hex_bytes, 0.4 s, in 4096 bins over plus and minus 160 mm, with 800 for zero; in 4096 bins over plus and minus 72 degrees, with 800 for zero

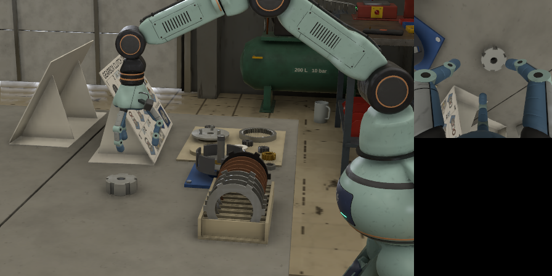R -180 519 1671, 0 100 1, -100 0 -3, 92, tips 0 -54 147, 47 27 147, -47 27 146. Base. Camera 644, 0 29 96, 100 -1 0

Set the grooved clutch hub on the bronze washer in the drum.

87F92EA68800800822599800800800800800800800800800800800800
